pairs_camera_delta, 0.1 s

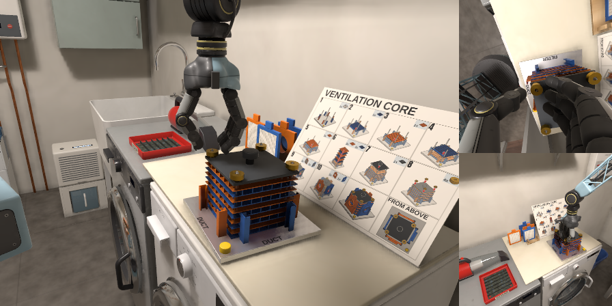R -40 -30 660, -3 93 36, 98 -4 17, 34, tips 0 -30 176, 30 27 178, 0 28 178, -30 27 178. Base. Camera 402, 3 -93 -36

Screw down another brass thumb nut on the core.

position x=+0 y=+0 z=+0 rotation rx=+0.7 ry=-21.0 rz=-8.1 grip=-1 thumb thumb_x=+0 thumb_y=+1 thumb_z=+0 index index_x=+0 index_y=+0 index_z=-1 middle middle_x=+0 middle_y=+0 middle_z=+0 ring ring_x=+0 ring_y=+0 ring_z=+0 | base forward=+0 left=+0 turn_left=+0.0
